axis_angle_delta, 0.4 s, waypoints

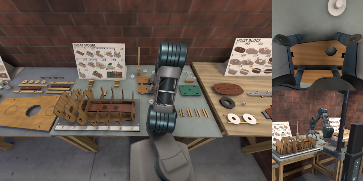R 578 3 -18, 0 -1 -100, 72 70 0, 120, tips 0 -66 158, 72 0 157, 0 73 158, -72 0 158. Base. Head 0 52. Camera 16 163 665, 62 0 -78, 0 -100 0

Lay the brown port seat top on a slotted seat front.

position: 0.0 0.0 0.0; gripper: 10.9; thumb: 0.0 1.2 0.0; index: -0.1 0.0 0.0; middle: 0.0 0.0 0.0; ring: 0.0 0.0 0.0
